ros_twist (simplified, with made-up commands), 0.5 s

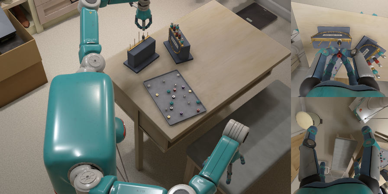R 528 -178 301, 0 0 -100, 0 100 0, 126, tips 0 -73 123, 72 0 123, 0 72 123, -72 0 123. L 297 698 218, 0 -1 -100, 5 100 -1, 9, tips 0 11 124, 12 0 123, 0 -12 123, -11 0 123. Base. Camera 173 -791 1514, 6 61 -79, 100 -8 1

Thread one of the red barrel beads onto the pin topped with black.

right_twist: {linear: {x: 0.000, y: 0.000, z: 0.000}, angular: {x: 0.00, y: 0.00, z: 0.00}}
right_gripper: {position: 0.126}
right_thumb: {thumb_x: 0.000, thumb_y: 0.000, thumb_z: 0.000}
right_index: {index_x: 0.000, index_y: 0.000, index_z: 0.000}
right_middle: {middle_x: 0.000, middle_y: 0.000, middle_z: 0.000}
right_ring: {ring_x: 0.000, ring_y: 0.000, ring_z: 0.000}
left_twist: {linear: {x: -0.001, y: 0.002, z: -0.034}, angular: {x: 0.00, y: 0.00, z: 0.00}}
left_gripper: {position: 0.000}
left_thumb: {thumb_x: 0.000, thumb_y: 0.000, thumb_z: 0.000}
left_index: {index_x: 0.000, index_y: 0.000, index_z: 0.000}
left_middle: {middle_x: 0.000, middle_y: 0.000, middle_z: 0.000}
left_ring: {ring_x: 0.000, ring_y: 0.000, ring_z: 0.000}
cmd_vel: {linear: {x: 0.000, y: 0.000}, angular: {z: 0.000}}
